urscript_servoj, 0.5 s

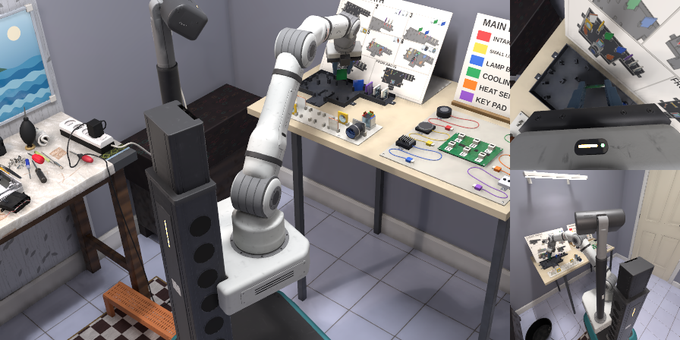R joints -29 36 73 15 51 -38, 654 377 861, 21 36 -91, 86 -51 0, 35. Torso joints 273. Base. Camera -693 -1308 1968, 41 71 -57, 84 -54 -7
servoj([-0.5083, 0.6245, 1.2798, 0.2690, 0.8852, -0.6651])
rq_move(173)
set_torso([0.273])
set_base([0.000, 0.000, 0.0000])

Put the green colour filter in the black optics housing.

servoj([-0.5087, 0.6299, 1.3032, 0.2751, 0.8571, -0.6741])
rq_move(187)
set_base([0.000, 0.000, -0.0006])
